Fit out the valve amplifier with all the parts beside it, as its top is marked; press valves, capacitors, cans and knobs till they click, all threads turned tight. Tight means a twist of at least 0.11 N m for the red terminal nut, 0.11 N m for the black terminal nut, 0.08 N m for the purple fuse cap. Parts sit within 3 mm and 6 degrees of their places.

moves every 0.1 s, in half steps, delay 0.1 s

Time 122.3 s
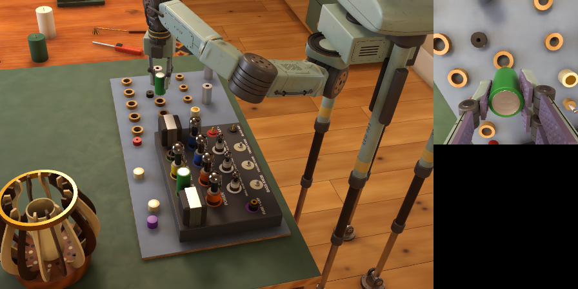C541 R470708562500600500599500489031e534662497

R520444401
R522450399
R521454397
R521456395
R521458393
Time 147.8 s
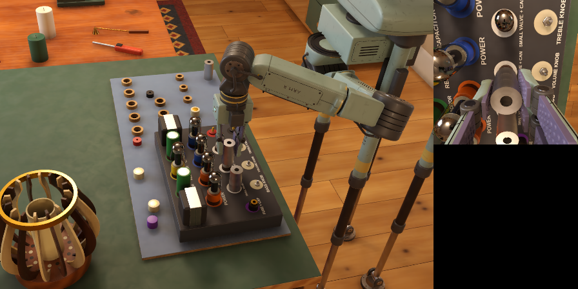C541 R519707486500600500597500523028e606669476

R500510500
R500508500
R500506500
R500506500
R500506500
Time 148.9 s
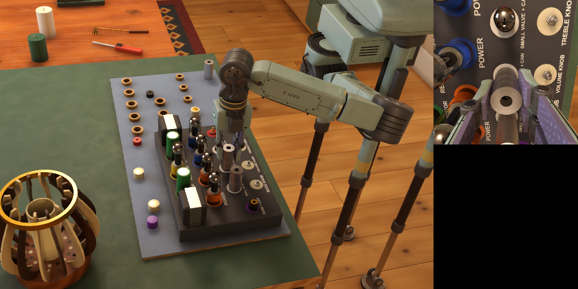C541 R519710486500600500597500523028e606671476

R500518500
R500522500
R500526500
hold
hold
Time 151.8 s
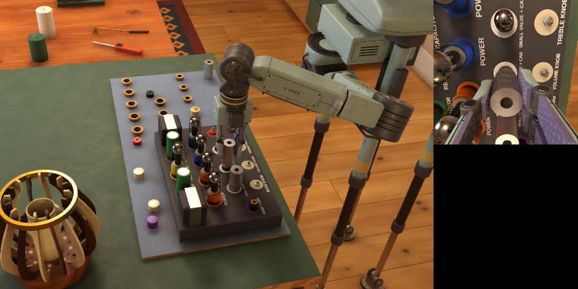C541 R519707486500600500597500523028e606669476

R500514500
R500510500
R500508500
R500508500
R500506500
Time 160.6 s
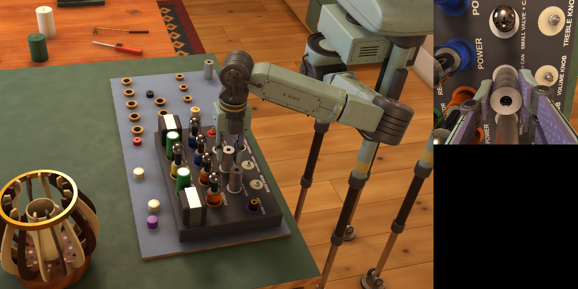C541 R519711486500600500597500523028e607671476

hold
R500500500
hold
hold
hold
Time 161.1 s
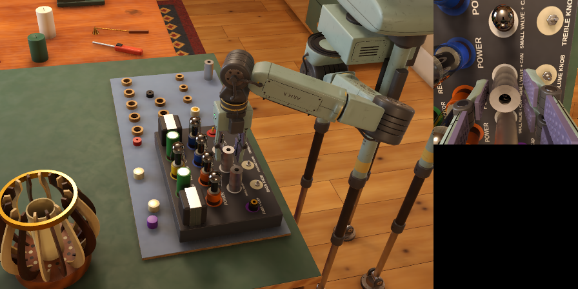C541 R519711486500600500597500523039e607671476

hold
R500486500
R500468500500500500507
R499444504
R498428514
R495424541
R490430573
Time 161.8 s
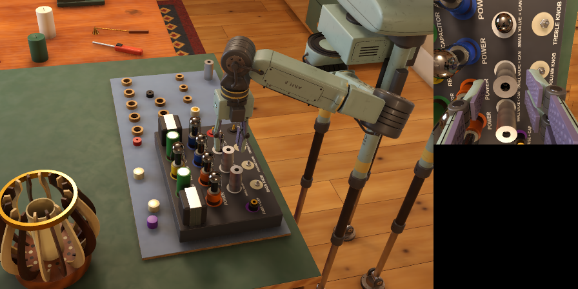C541 R519701487500600500597500523046e605666477

R488450599e463464508
R488470611e452480502
R487486616e440494496
R486496620e438488502
R486502620e434486505
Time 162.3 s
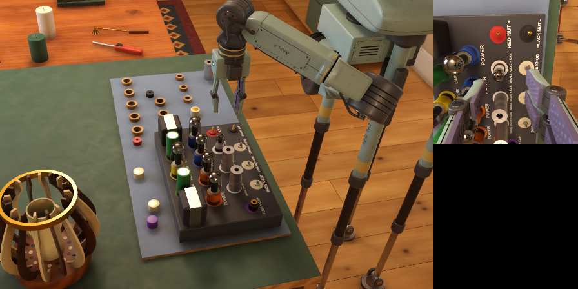C541 R516689511500600499597500523046e595658479

R486506620e431478512
R486512620e428476516
R486514620e414486517
R485516618e406492522
R486518620e391500526
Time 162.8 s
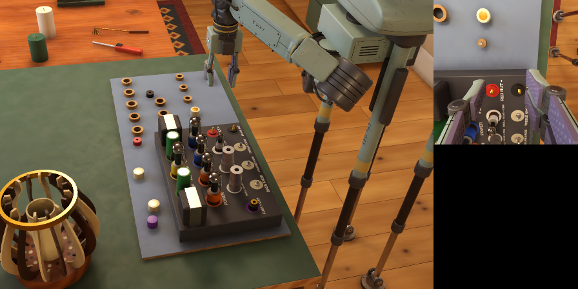C541 R513691545500600499597500523046e571652484

R485520618e384508534
R485522618e381512542
R485524616e381516552
R485524618e379522563
R485526618e387518574
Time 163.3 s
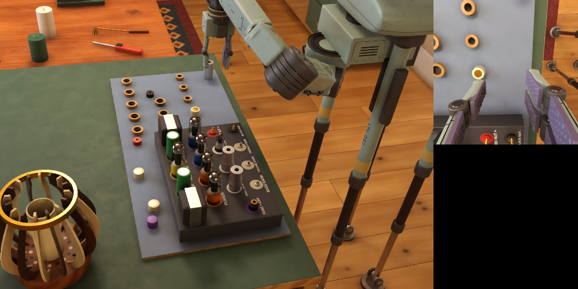C541 R509696575500600499597500523046e541655496

R487528616e396520580
R486530610e408522582
R487536604e424516582
R488542585e448508567
R492540560
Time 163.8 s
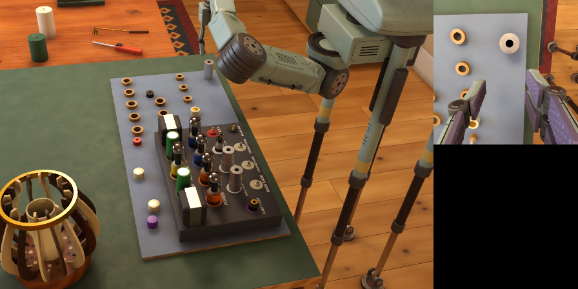C541 R506703601500600499597500523046e522658514

R495536531
R498530512
R500518502
hold
R498502498
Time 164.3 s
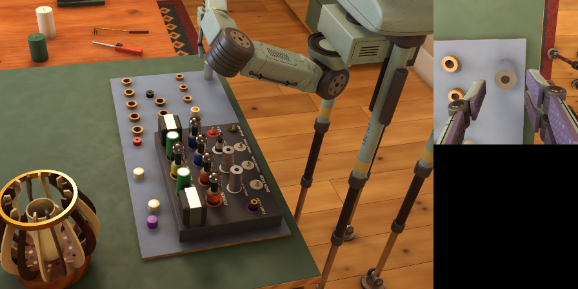C541 R505711610500600500597500523046e517659521

hold
hold
hold
R500512500
R500524500
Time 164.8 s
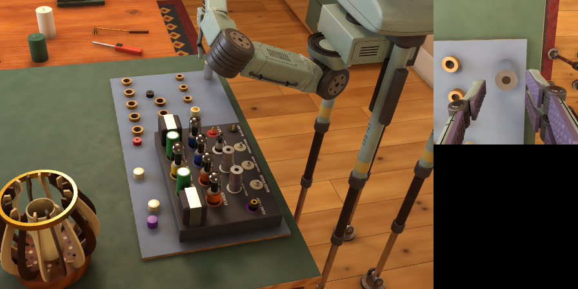C541 R505712609500600500597500523046e517660520

R500536500
R500540502
R500538502
R500532500
R500522500
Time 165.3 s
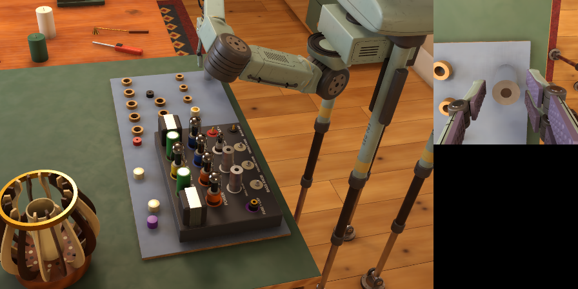C541 R505721610500600500597500523046e515663520

R500516500500500500460
R500510500500500500460
R500506500500500500460
R500502500500500500460
hold
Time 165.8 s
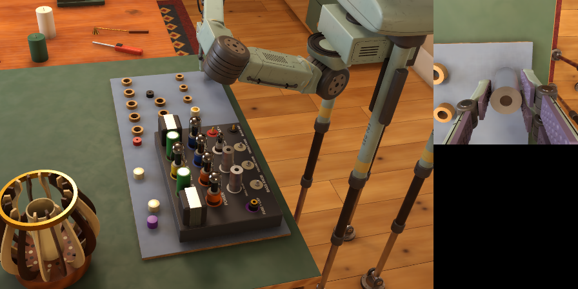C541 R505724610500600500597500523029e515664520

hold
hold
hold
R500486498
R501470492
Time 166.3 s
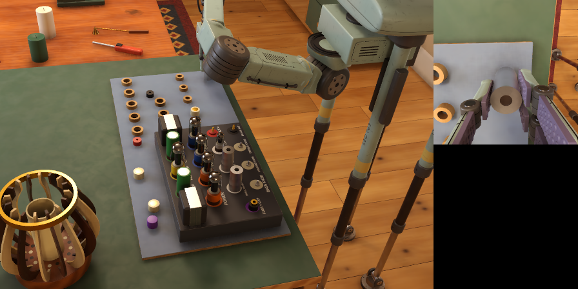C541 R505724610500600500597500523028e515664520

R504456473
R506450450
R505446422500498500500
R508448403
R510452391500496498500
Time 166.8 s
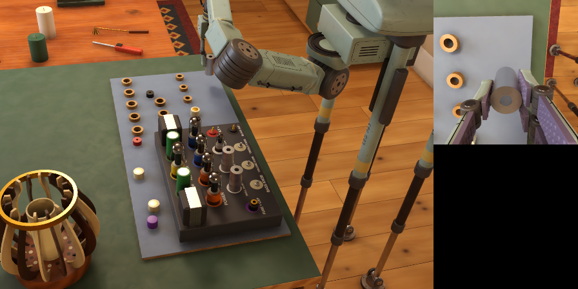C541 R506712598499600500597501524028e521662511

R510458389
R510462389498496498500
R509464387498494498500
R509466385498492500500e591508436
R509468383498492500500e602498442
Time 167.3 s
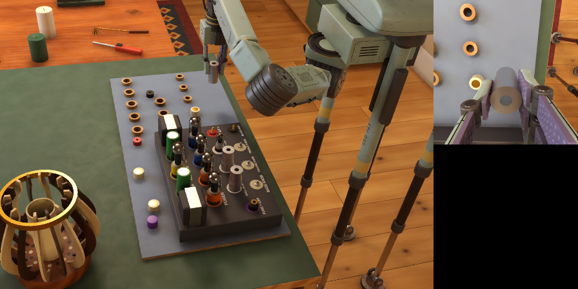C541 R509701569500600501596500528028e541665491

R511468383498492498500e613486451
R511470385500492498500e609488463
R511472385500494498500e609484474
R509474385498494500500e600488481
R509476385e596486490
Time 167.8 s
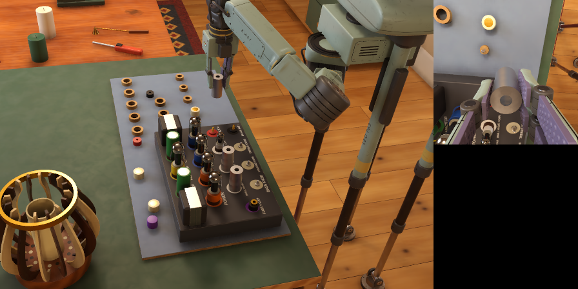C541 R512693536500600501594500534028e573663478

R509478385498496500500e586488496
R509484387e579484501
R508490391498496500500e569488503
R507504410e549502500
R507516430e530516495
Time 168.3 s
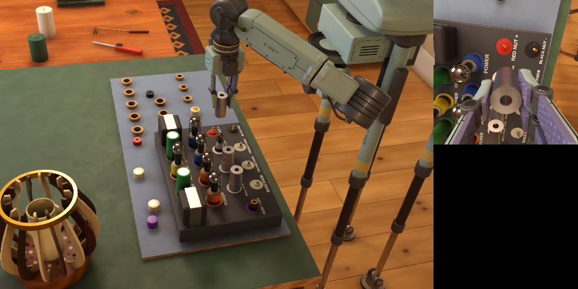C541 R514689511500600500593500537028e590661478

R502526463
R500526488
R500518498
hold
hold
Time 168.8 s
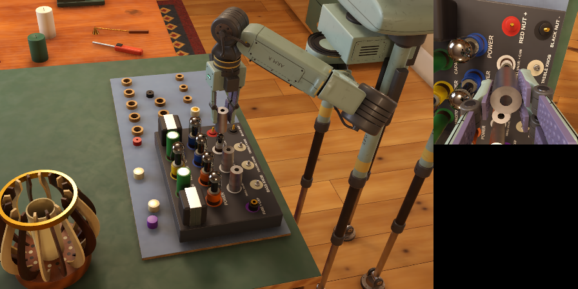C541 R514694504500600500593501537028e595664476

hold
R500512502
R501524504
R500536502e512500502
R500542500e519488507
R500542500e517492505
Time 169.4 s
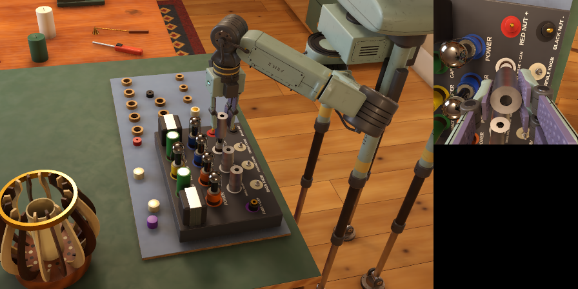C541 R514700504500600500593500537028e596666476

R500536500
R500528500
R500520500
R500514500
R500510500
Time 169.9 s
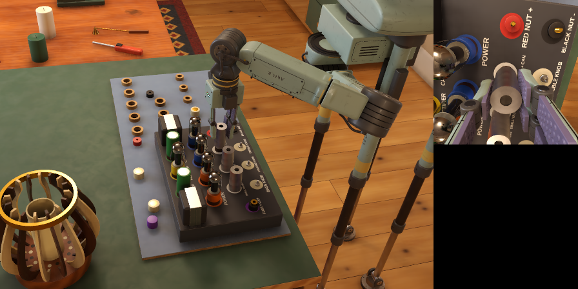C541 R514708504500600500593500537028e598666476

R500508500
R500506500
R500506500
R500504500
hold
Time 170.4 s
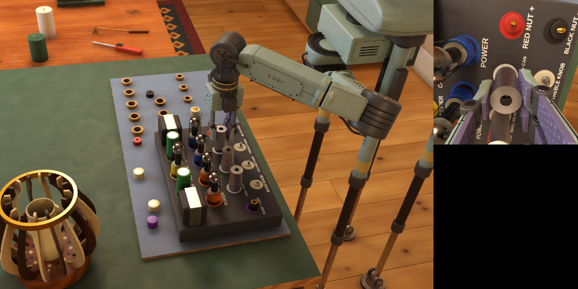C541 R514710504500600500593500537028e598667476

hold
R500508500
R500514500
R500518500
R500518500
R500524500
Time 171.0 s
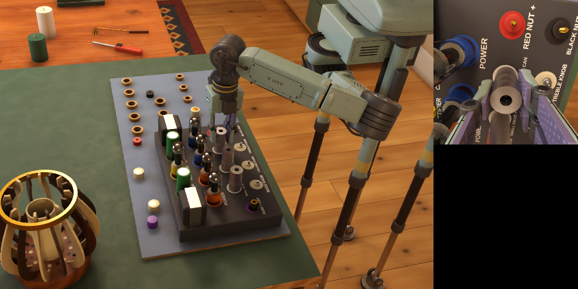C541 R514711504500600500593501537028e598668475

R500528500
R500528500502500498500
hold
hold
hold
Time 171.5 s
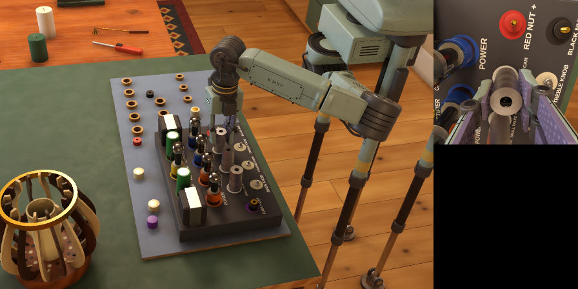C541 R514712504500600500593500537028e598668475

R500512500
R500502500
R500498500
R500496500
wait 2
R500494500500500500511
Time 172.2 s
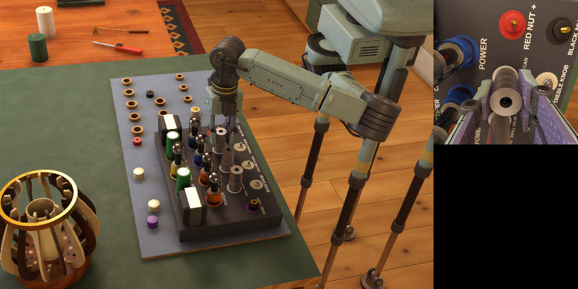C541 R514712504500600500593500537028e598668475

hold
hold
hold
hold
hold
hold
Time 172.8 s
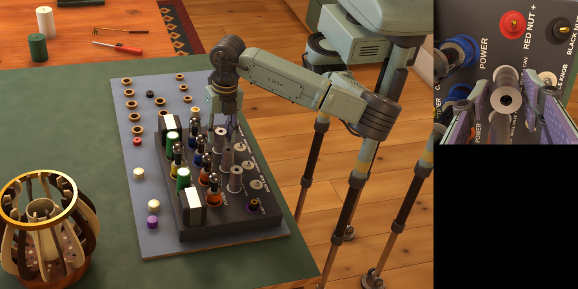C541 R514711504500600500593500537039e598668475

hold
R500488502
R500470500
R498444498
R495428495
R480418479500496500500
R465420461500488500505
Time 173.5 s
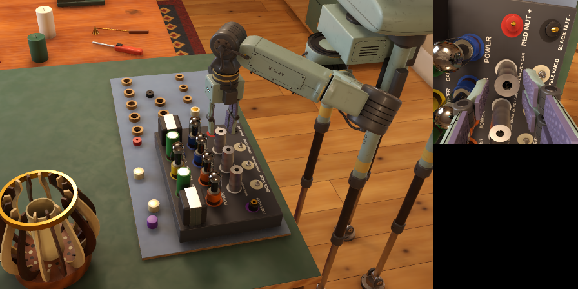C541 R514699503500600500593500537039e596662477

R455438447500464500500e455472510
R452464445500440500500e454484506
R457484450500424500500e464486506
R463492460500414500500e471488507
R470494465498410500500e475490506
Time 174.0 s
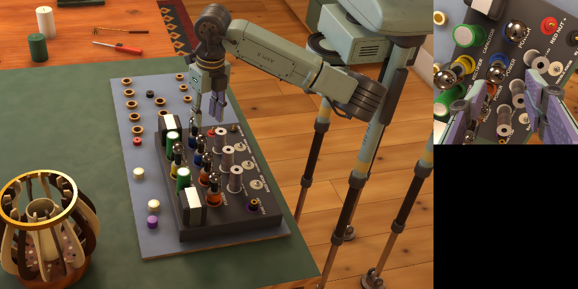C541 R504688492500600501573499568044e588657479

R472496468498410500500e479490506
R475496470498410500500e478494504
R473496470500410500500e472502501
R470496468500408500500e475494506
R470498466498410500500e476482512
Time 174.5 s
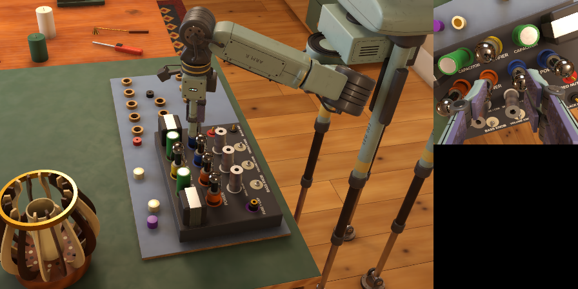C541 R495686483500600501492499600044e579655481

R465498459498414500500
R455504449498422500500
R445522436500444500500
R440542431498466500500
R443570437
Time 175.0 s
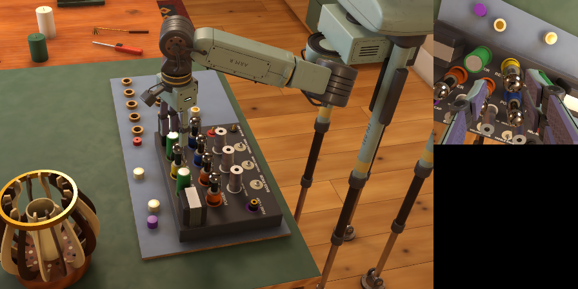C541 R484688470501600501434500575044e567655483

R453592449498496502500
R470606465
R480606477
R490594489
R495576497
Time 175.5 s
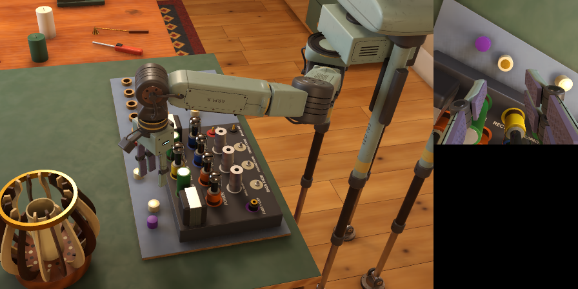C541 R475712460500600500431500572044e561667480

R500554498
R500536500
R500518500
hold
hold
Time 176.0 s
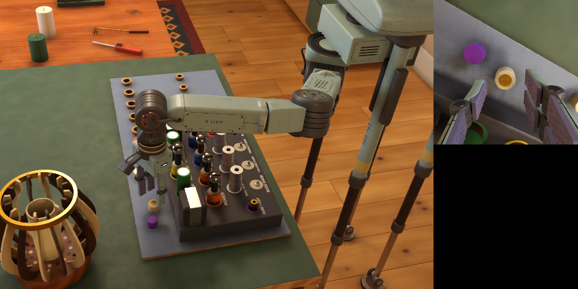C541 R475722459500600500431500572044e563671478

hold
R500512500
R500524500
R500532500
R500532500
R500526500
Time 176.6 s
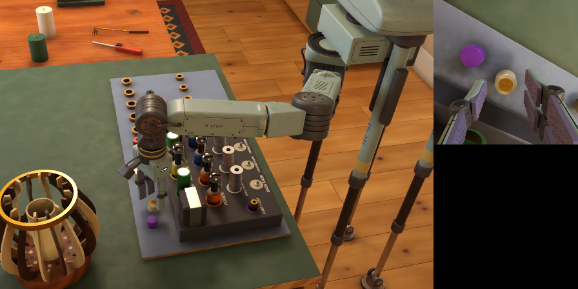C541 R475726459500600500431500572044e563672477

R500516500500500500460
R500510500500500500460
R502506500500500500460
R502502500500500500463
hold
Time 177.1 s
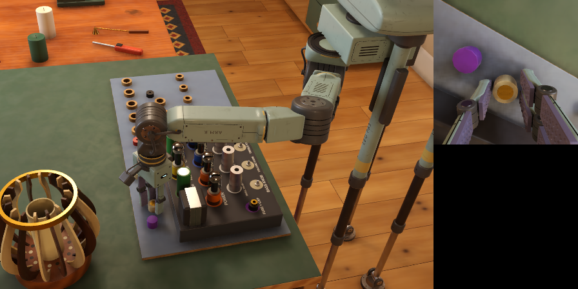C541 R475731459500600500431500572027e563674477

hold
R500488500
R500470500
R500448500
R502430502
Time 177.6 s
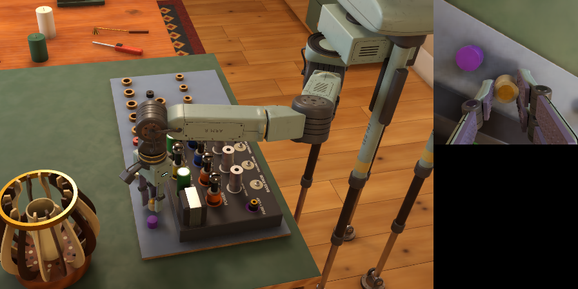C541 R475728459500600500431500572026e563673477

R505412503
R509396503
R517390503
R527394506500502500500
R544408509
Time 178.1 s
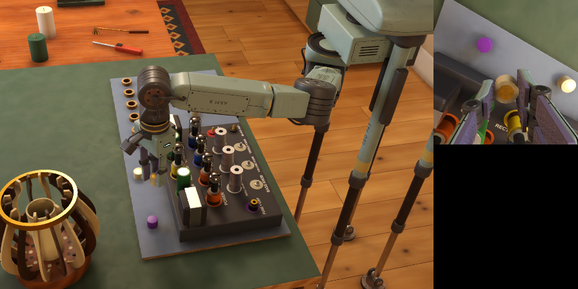C541 R477705460500600500431500572025e563663481

R563428514500502498500
R586462516500502498500
R603490521e602502481
R611506522502502500500e611526475
R615510521504502499500e608536480
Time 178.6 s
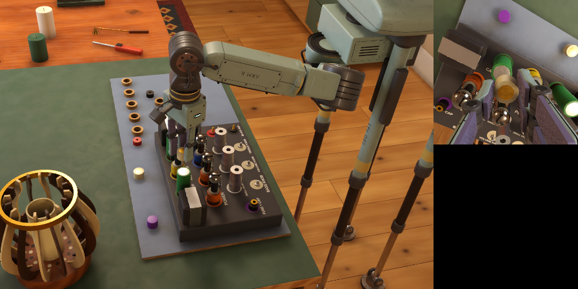C541 R494690464500600499433501574025e580655481

R615508521504502497500e608530492
R615508521502502498500e608524502
R613512524
R607524523502502498500
R590546517e595516523
